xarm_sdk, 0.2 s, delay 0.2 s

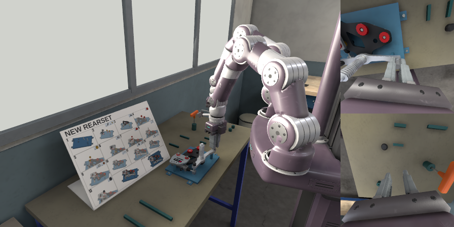R 340 -350 100, 0 0 -100, 100 0 0, 33. L 300 -94 79, 0 0 -100, -58 -81 0, 15. Base. Camera 216 825 623, 29 -87 -39, -95 -32 0
right.set_servo_cartesian([340.5, -350.3, 100.4, -179.9, -0.1, 90.1])
right.set_gripper_position(294)
left.set_servo_cartesian([299.8, -94.0, 79.5, -180.0, 0.3, -35.7])
left.set_gripper_position(132)
base.move(0.0, 0.0, 0.0)

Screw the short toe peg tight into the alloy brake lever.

right.set_servo_cartesian([340.3, -350.3, 100.5, -179.9, -0.1, 90.1])
left.set_servo_cartesian([299.8, -93.8, 78.8, -180.0, 0.4, -35.8])
left.set_gripper_position(267)
base.move(-0.1, 0.1, 0.0)
